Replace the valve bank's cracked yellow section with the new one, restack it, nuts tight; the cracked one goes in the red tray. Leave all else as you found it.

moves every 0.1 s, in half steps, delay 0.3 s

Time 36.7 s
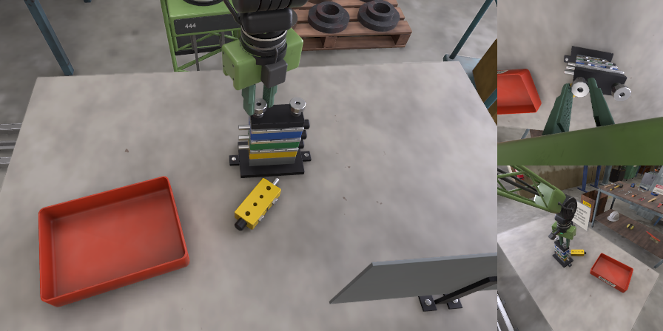C558 R512623354500600500583500555028e490503452

R500500500500418500500
R500500500500418500500
R500500500500418500500
R500500500500418500500
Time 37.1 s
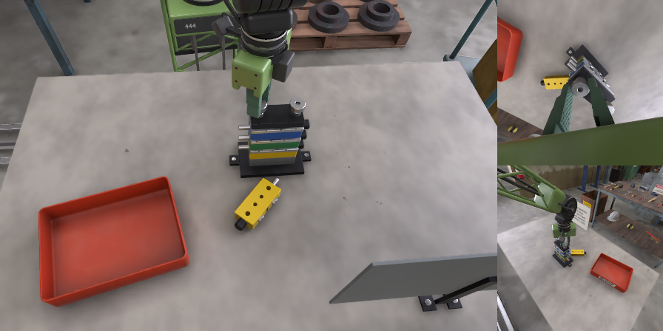C558 R512623354500600500536500593028e490503452

R500500500500418500500
R500500500500418500500
R500500500500418500500
R500500500500418500500
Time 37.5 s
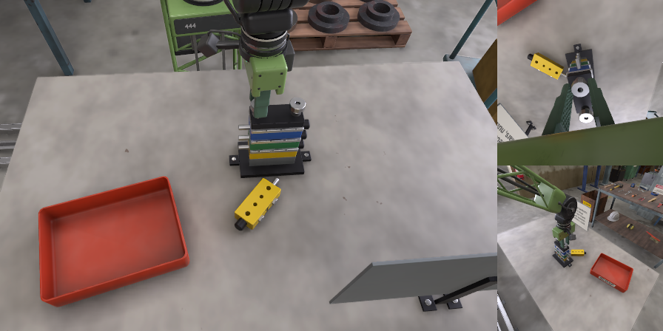C558 R512623354500600500476500597028e491503452

R500500500500418500500
R500500500500418500500
R500500500500418500500
R500500500500418500500
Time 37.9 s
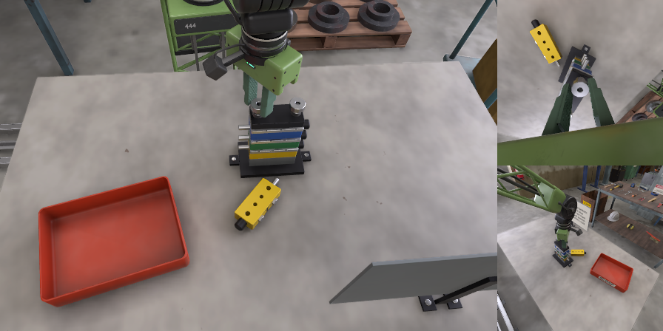C558 R512623354500600500424500565028e491503452

R500500500500422500500
R499500502500452500500
R499500502500482500500
hold
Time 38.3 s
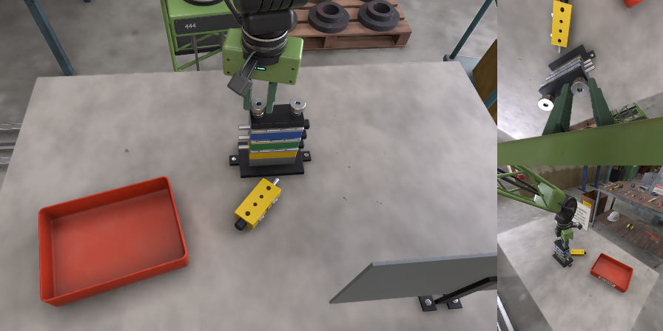C558 R512623354500600500400500510028e491503452

hold
R499500502500514500510
R499500502500528500508
R500500500500552500500
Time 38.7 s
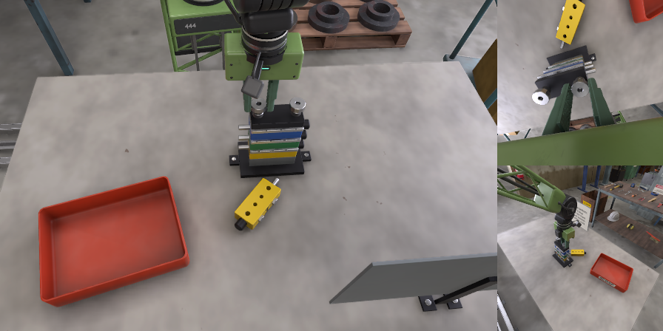C558 R512623354500600500400500495028e491503452

R500500500500572500500
R500500500500580500500
R500500500500582500500
R501500498500582500500
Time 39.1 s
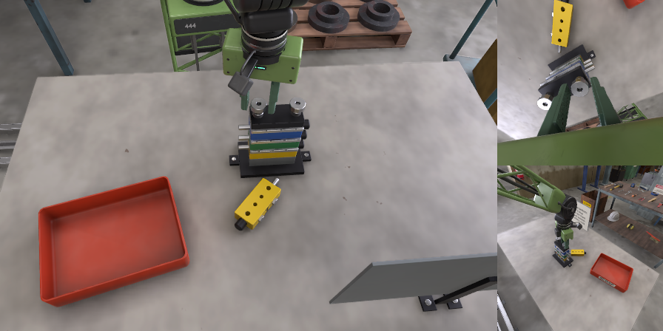C558 R512623354500600500403500523036e491503452

R500500500500582500500
R500500500500582500500
R500500500500582500500
R500500500500582500500
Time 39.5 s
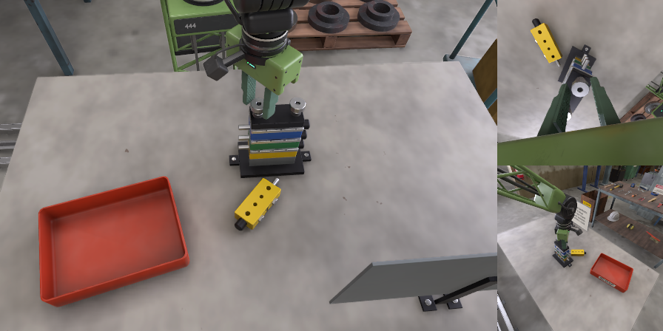C558 R512623354500600500434500575036e491503452

R500500500500582500500
R500500500500582500500
R500500500500582500500
R500500500500582500500
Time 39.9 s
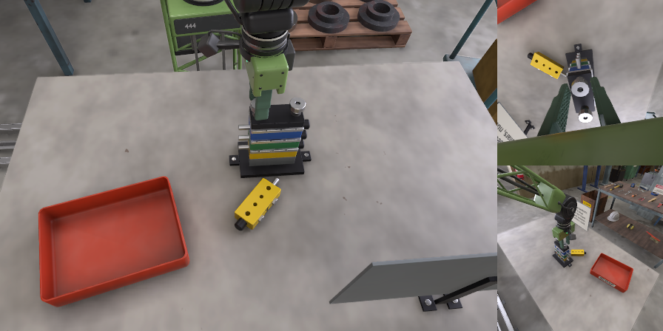C558 R512623354500600500489500599036e491503452

R500500500500582500500
R500500500500582500500
R499500502500582500500
R500500500500582500500
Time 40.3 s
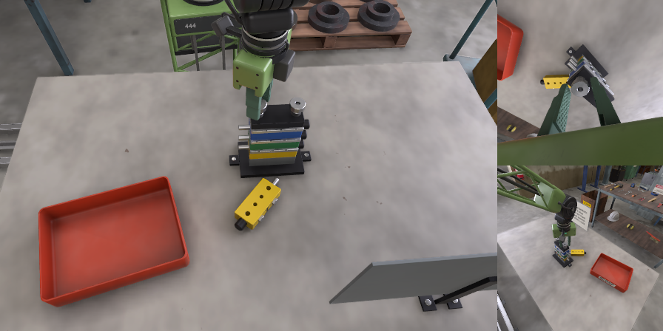C558 R512623354500600500548500588036e491503452

R500500500500582500500
R500500500498582499500
R500500500498582499500
R500500500500582500500
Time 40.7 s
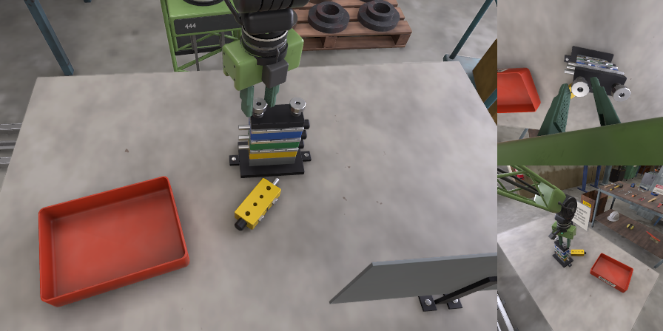C558 R512623354500600500590500543036e491503452

R500500500500580500500
R500500500500580500500
R500500500501582498500
R501500498501582498500
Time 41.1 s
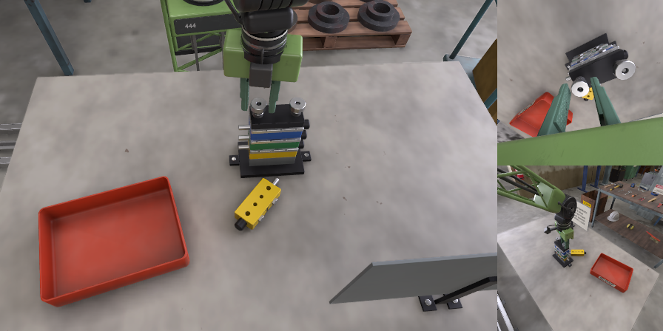C558 R512623354500600500599500484036e491503453

R500500500500582500500
R500500500500582500500
R500500500500582500500
R498500499500582500500
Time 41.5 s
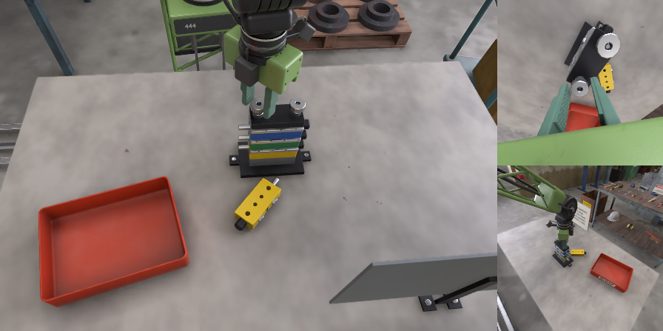C558 R512623354500600500572500430036e490503452

R500500500500582500500
R500500500500582500500
R500500500500582500500
R500500500500582500500
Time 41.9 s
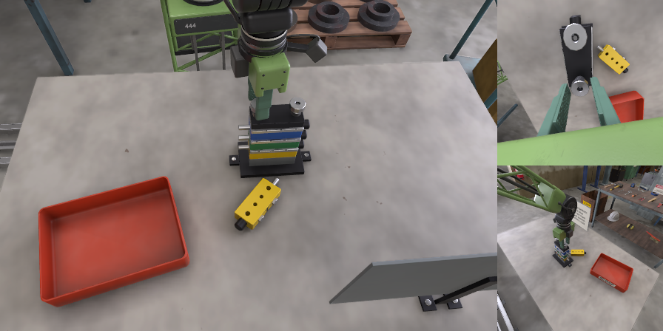C558 R512623354500600500518500402036e490503452

R500500500500582500500
R500500500500582500500
R500500500500582500500
R500500500500582500500
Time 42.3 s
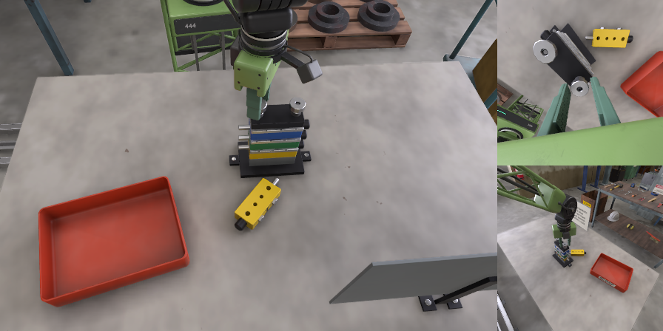C558 R512623354500600500458500409036e490503452

R500500500500576500500
R500500500500548500500
hold
hold
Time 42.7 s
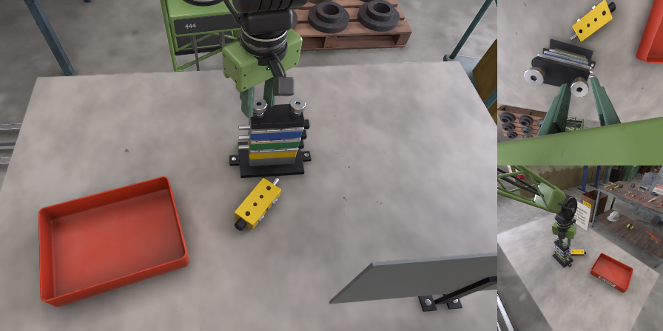C558 R512623354500600500413500450036e490503452

hold
R500500500500500500500
hold
R499500502500494500488
R501500503500482500500
R502500501500462500500
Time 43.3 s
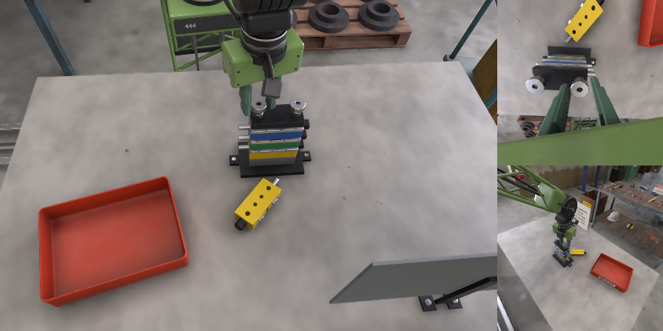C558 R512623354500600500407500463036e490503452

R501500498500438500500
R501500498500424500500
R500500500500418500500
R500500500500418500500
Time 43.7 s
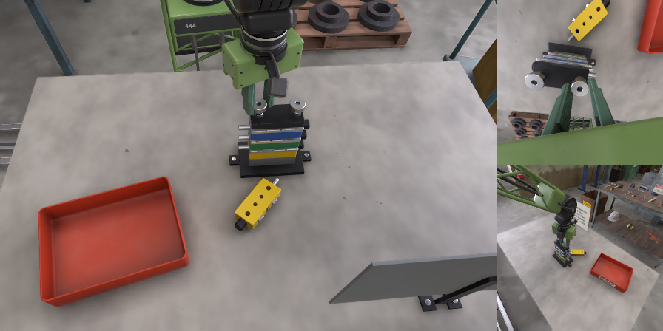C558 R512623354500600500414500450028e490503452

R500500500500418500500
R500500500500418500500
R500500500500418500500
R502500501500418500500
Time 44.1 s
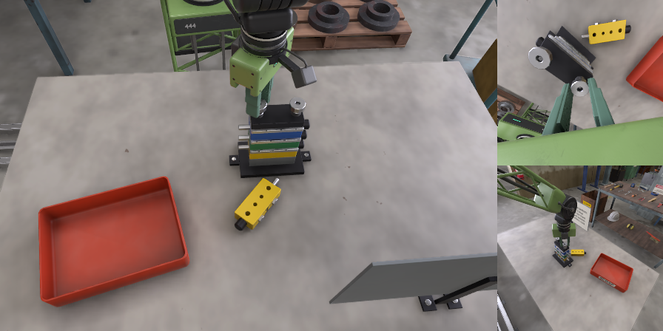C558 R512623354500600500456500410028e490503452

R502500501500418500500
R502500501500418500500
R500500500500418500500
R500500500500418500500
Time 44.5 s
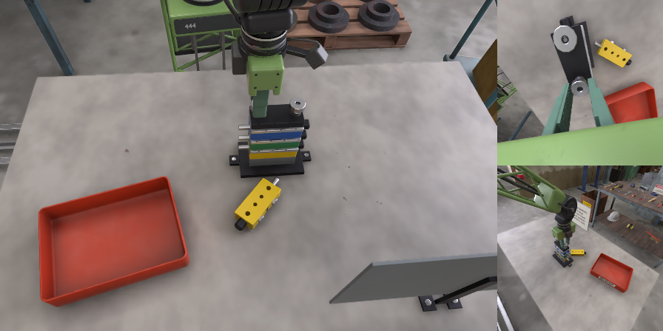C558 R512623354500600500516500401028e490503452

R502500501500418500500
R502500501500418500500
R501500503500418500500
R499500502500418500500
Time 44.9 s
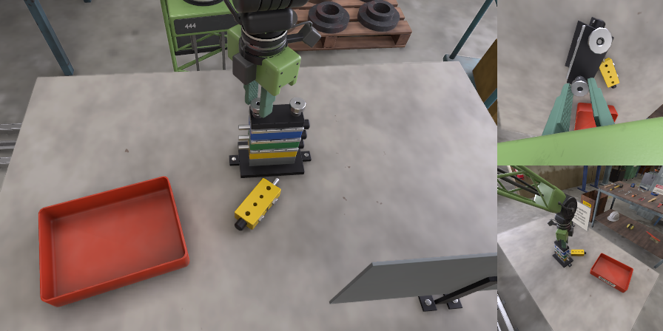C558 R512623354500600500570500428028e490503452

R499500502500416500500
R499500502500416500500
R499500502500418500500
R499500502502418501500
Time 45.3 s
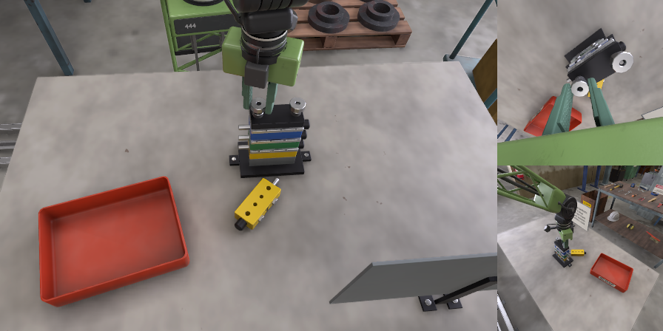C558 R512623354500600500598500482028e490503453

R499500502502418501500
R499500502500418500500
R499500502500418500500
R499500502500418500500
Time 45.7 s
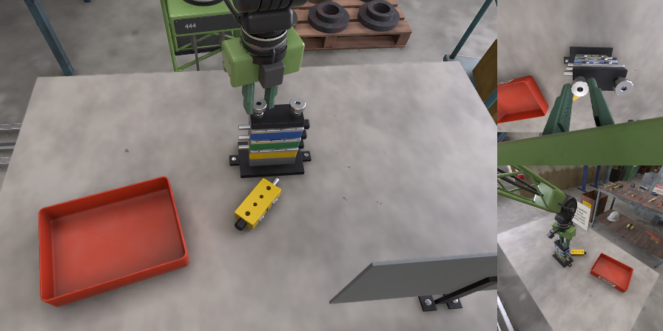C558 R512623354500600500591500543028e490503452

R500500500500418500500
R498500499500418500500
R498500499499418502500
R500500500499418502500
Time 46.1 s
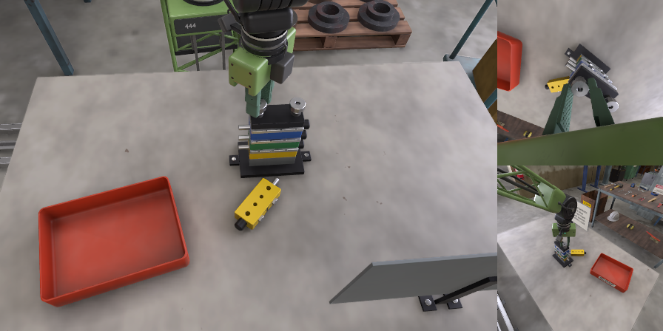C558 R512623354500600500549500587028e490503453

R500500500500418500500
R500500500500418500500
R500500500500418500500
R500500500500418500500
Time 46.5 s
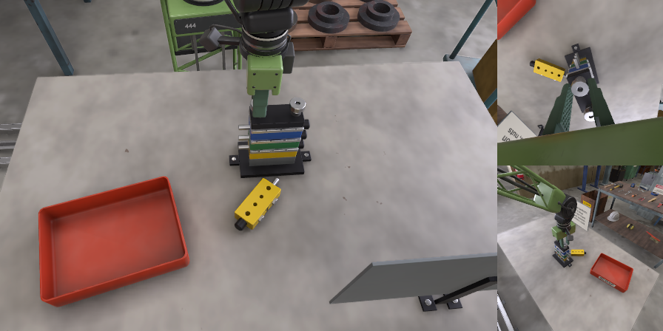C558 R512623354500600500490500600028e491503452

R498500499500420500500
R498500499500420500500
R500500500500418500500
R500500500500418500500
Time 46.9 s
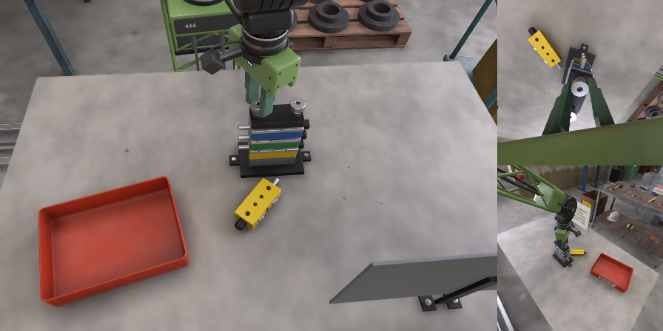C558 R512623354500600500434500576028e491503452

R500498500500418500500
R500500500500436500500
R500500500500468500500
hold
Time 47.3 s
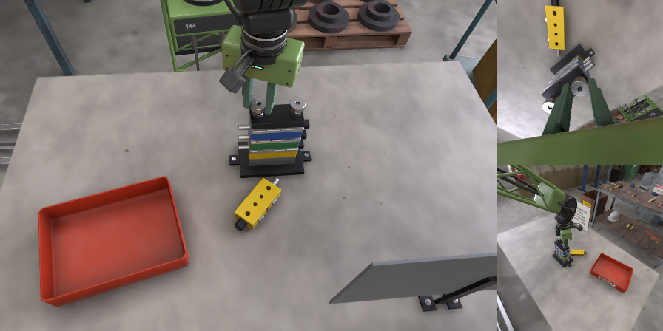C558 R512623354500600500403500525028e491503452

hold
hold
hold
hold
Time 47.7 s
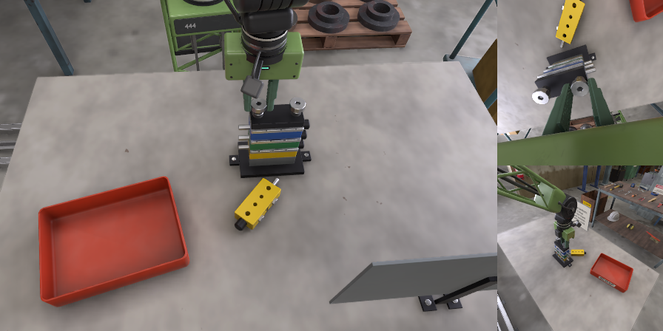C558 R512623354500600500400500495028e491503452

hold
R500502500
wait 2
R502500501500512500510
R502500501500528500508
R500500500500550500500
R498500499500570500500
R500500500500580500500
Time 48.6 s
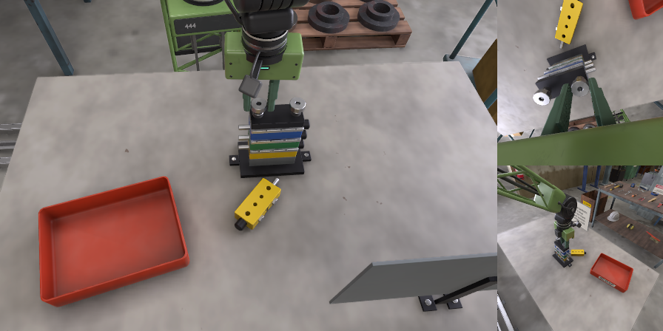C558 R512623354500600500400500502035e491503452

R500500500500582500500
R500500500500582500500
R500500500500582500500
R500500500500582500500
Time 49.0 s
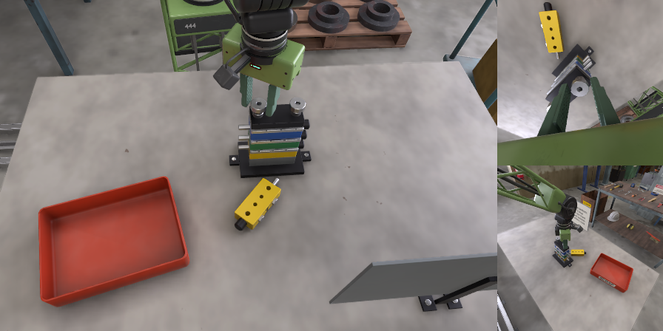C558 R512623354500600500414500551036e491503452

R500500500500582500500
R500500500500582500500
R500500500500582500500
R500500500500582500500
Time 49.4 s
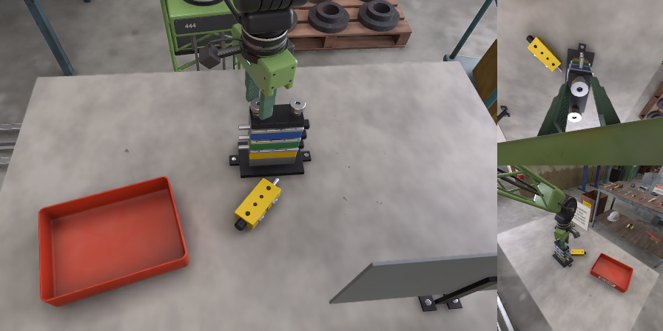C558 R512623354500600500459500591036e490503452

R500500500500582500500
R500500500500582500500
R500500500500582500500
R500500500500582500500
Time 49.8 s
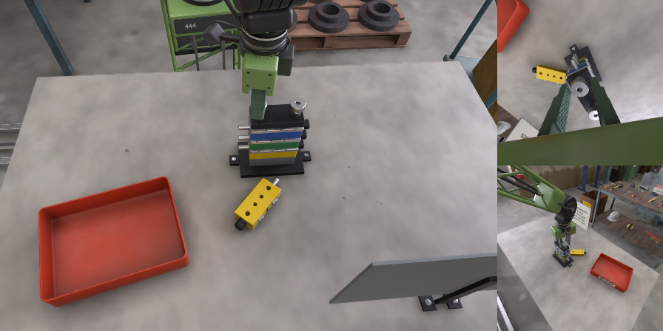C558 R512623354500600500520500598036e490503453

R500500500500582500500
R500500500500582500500
R500500500500582500500
R500500500500582500500
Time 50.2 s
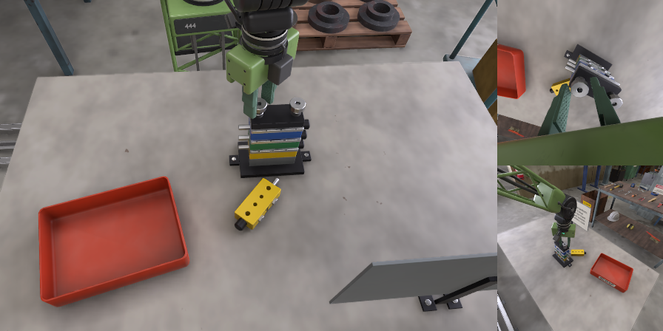C558 R512623354500600500573500569036e491503453

R500500500500580500500
R500500500500580500500
R500500500500582500500
R500500500500582500500
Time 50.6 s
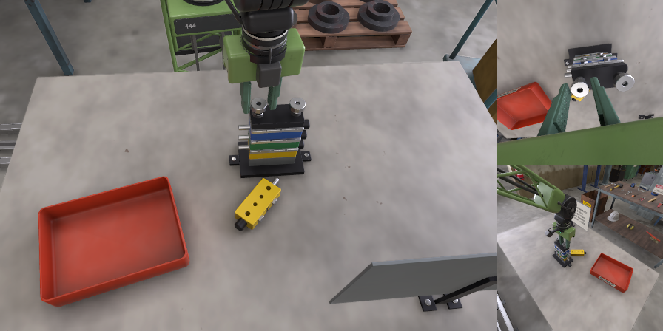C558 R512623354500600500599500514036e491503453

R500500500500582500500
R500500500500582500500
R500500500500582500500
R500500500500582500500
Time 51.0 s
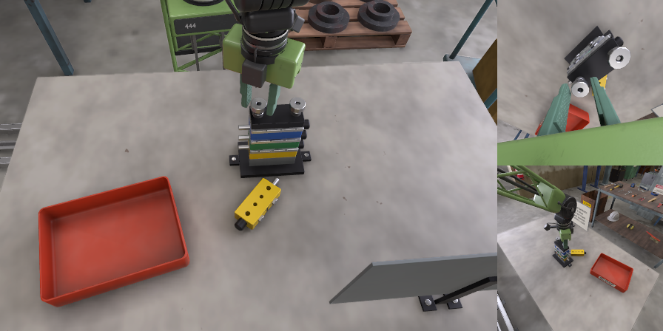C558 R512623354500600500589500455036e491503453

R500500500500582500500
R500502500500582500500
R500502500498582499500
R500500500498582499500
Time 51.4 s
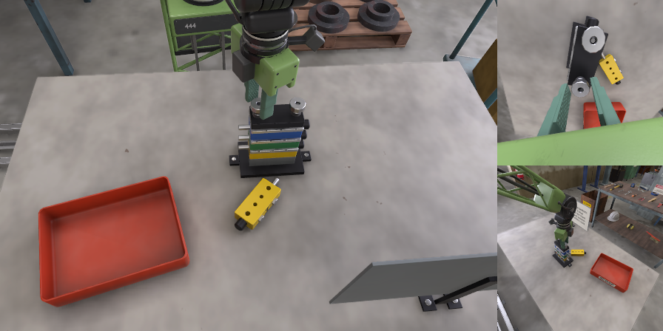C558 R512623354500600500547500412036e491503452

R500498500500582500500
R501500498500582500500
R500500500500582500500
R499500502500582500500
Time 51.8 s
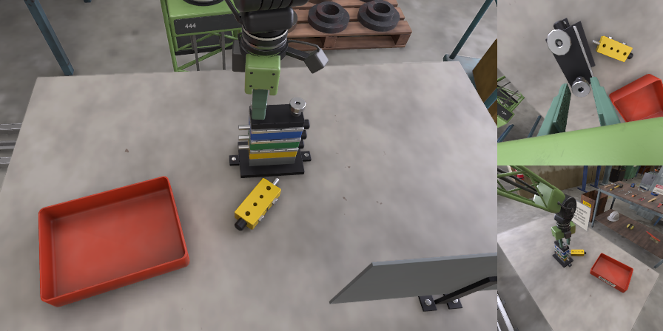C558 R512623354500600500487500401036e491503453

R500500500500582500500
R501500498500582500500
R500500500500576500500
R500500500500548500500
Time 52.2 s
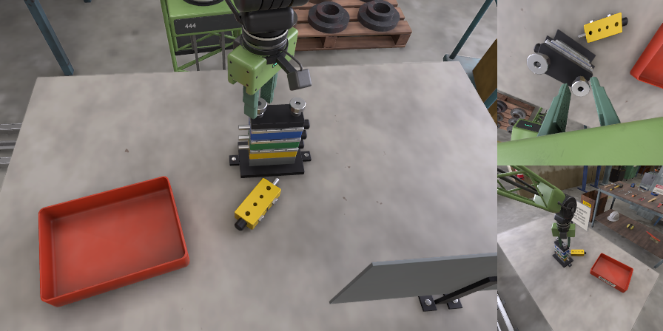C558 R512623354500600500432500426036e491503453

hold
R500500500
hold
R500500500500498500488
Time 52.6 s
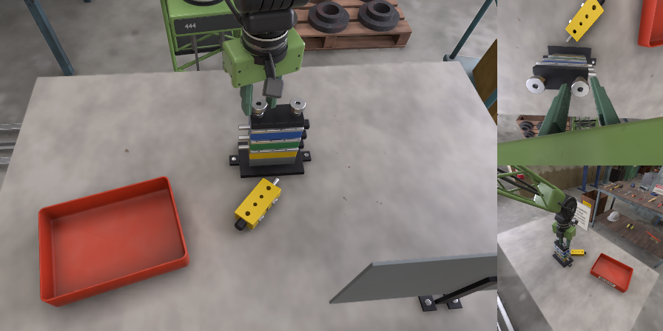C558 R512623354500600500407500463036e491503452

R500500500500488500500
R500500500500474500500
R500500500500450500500
R500500500500430500500
R500500500500420500500
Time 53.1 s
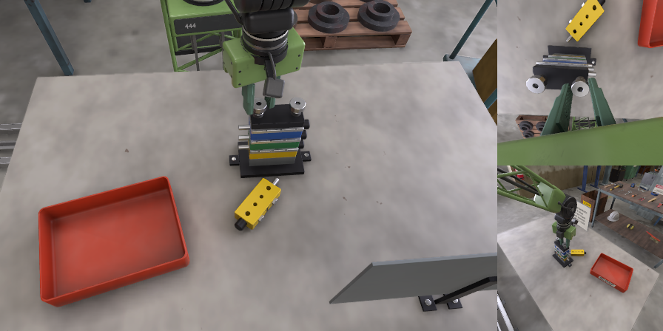C558 R512623354500600500409500459028e491503452

R500500500500418500500
R500500500500418500500
R500500500500418500500
R500500500500418500500
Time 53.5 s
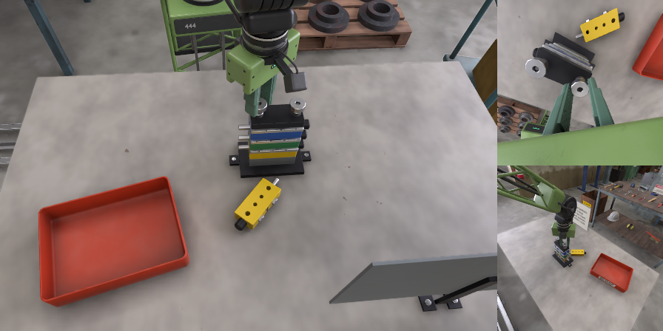C558 R512623354500600500437500422027e491503452

R500500500500418500500
R500500500500418500500
R500500500500418500500
R500500500500418500500
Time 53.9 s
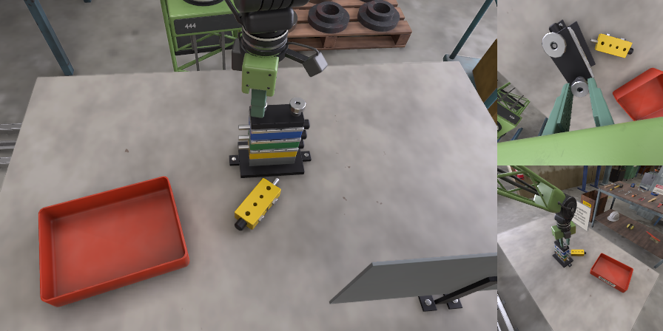C558 R512623354500600500493500400027e491503453

R500500500500418500500
R500500500500418500500
R500498500500418500500
R500498500500418500500
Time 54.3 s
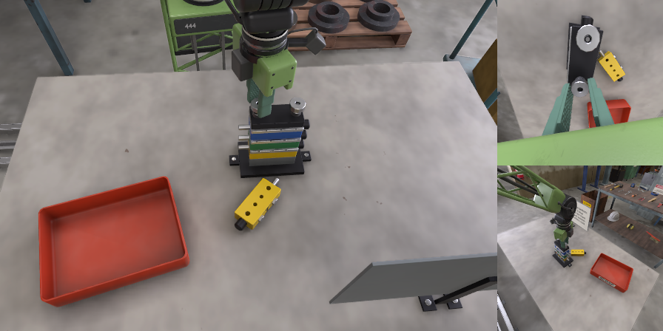C558 R512623354500600500552500415027e491503453

R500500500500418500500
R500500500500418500500
R500500500500418500500
R500500500500418500500
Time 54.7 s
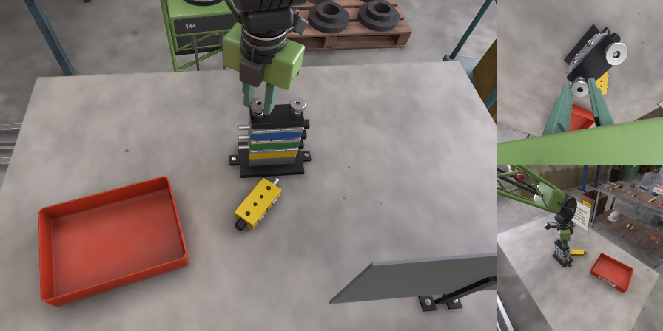C558 R512623354500600500592500461027e490503453

R500500500500418500500
R500500500499418502500
R500500500499420502500
R500500500500420500500
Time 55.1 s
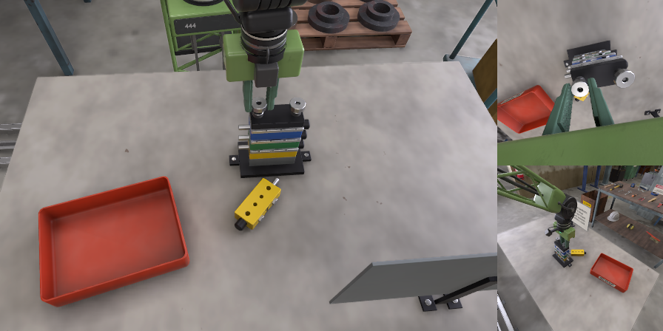C558 R512623354501600500598500521027e490503453

R500500500500418500500
R500498500500418500500
R500500500500418500500
R500500500500418500500
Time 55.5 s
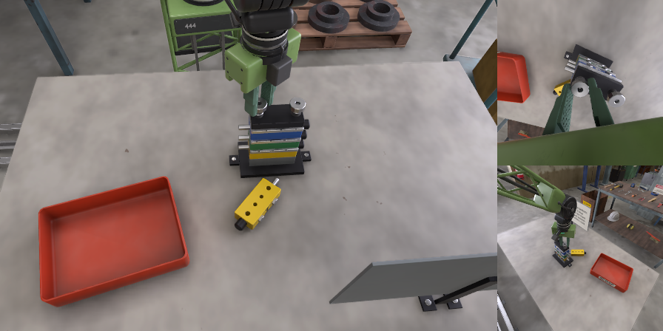C558 R512623354500600500568500573027e491503453

R500500500500418500500
R500498500500418500500
R500500500500418500500
R500500500500418500500
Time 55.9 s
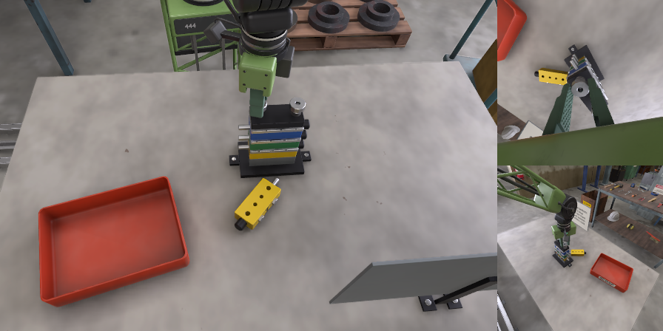C558 R512623354500600500514500599027e490503453

R500500500500418500500
R500498500500418500500
R500496500500418500500
R500498500500418500500
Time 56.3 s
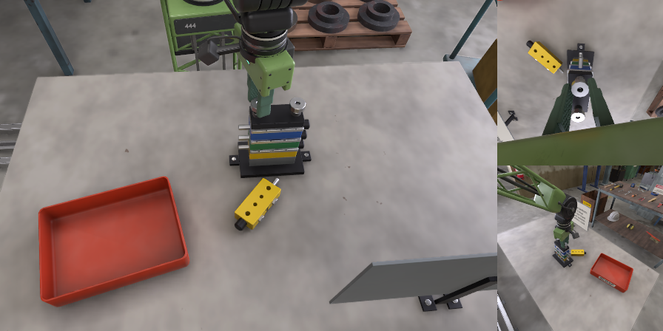C558 R512623354500600500454500589027e490503452

R500498500500418500500
R500498500500418500500
R500498500500424500500
R500498500500452500500
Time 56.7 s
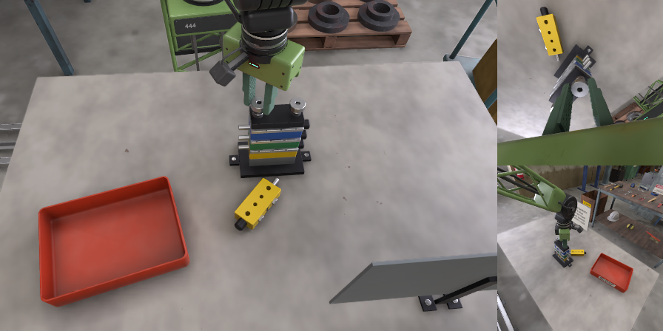C558 R512623354500600500411500546027e490503452

hold
hold
hold
R500490500
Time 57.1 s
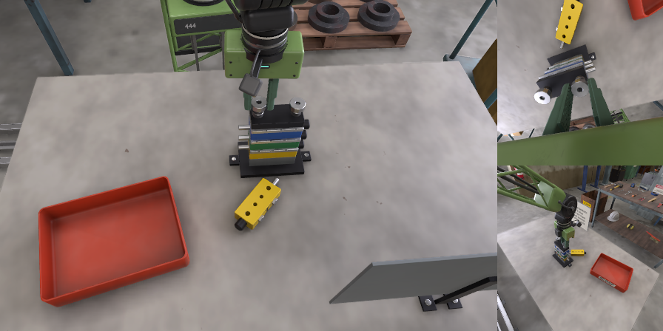C558 R512622354500600500400500496027e490503453

R500480500
R497470501500510500500
R494466498498522499500
R485470495500536500500
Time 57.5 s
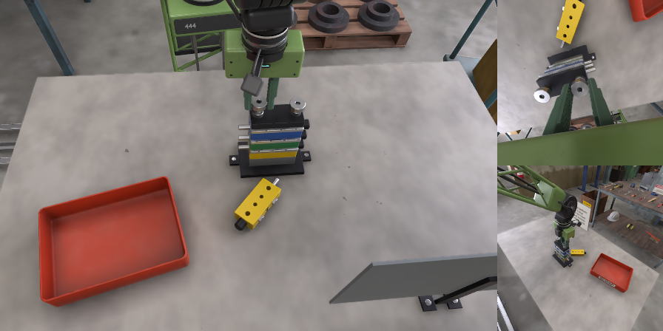C558 R512622354500600500400500496027e490502453

R473480491500548500500
R456500481500556500500
R442516478500560500500
R431530473500566500500
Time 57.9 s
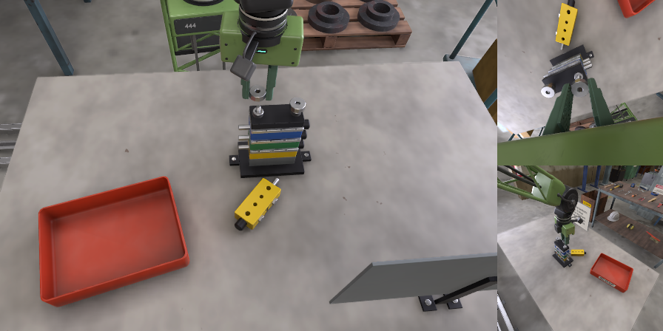C558 R511615354500600500401500511027e489501455

R431538473500574500500
R438548477500576500500
R449558481499576502500
R465566486499576502500
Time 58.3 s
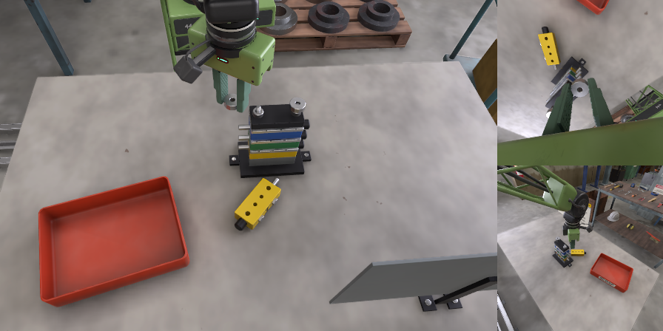C558 R499618349500600500416500554027e484503452

R477576492500576500500
R489586496500576500500
R498588499500576500500
R502590501500574500500
